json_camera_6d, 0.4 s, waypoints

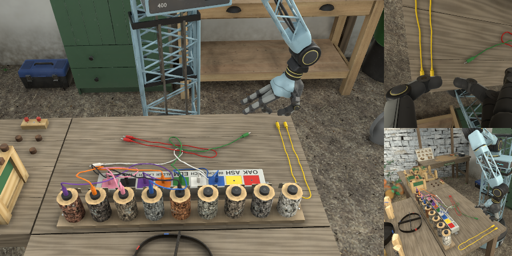R 319 -58 1299, -21 72 66, -98 -12 -17, 23, tips 0 -24 158, 30 124 157, 0 22 160, -30 122 159. Camera 1751, -1 -73 -69
{"arm": {"position": [0.319, -0.058, 1.299], "rotation": [0.042, 0.679, -0.733, -0.977, -0.124, -0.171], "gripper": 0.023, "thumb": [0.000, -0.024, 0.158], "index": [0.030, 0.124, 0.157], "middle": [0.000, 0.022, 0.160], "ring": [-0.030, 0.122, 0.159]}}

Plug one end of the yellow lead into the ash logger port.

{"arm": {"position": [0.355, -0.060, 1.358], "rotation": [0.144, 0.770, -0.622, -0.986, 0.062, -0.152], "gripper": 0.022, "thumb": [0.000, -0.024, 0.158], "index": [0.030, 0.125, 0.157], "middle": [0.000, 0.022, 0.160], "ring": [-0.030, 0.126, 0.155]}}
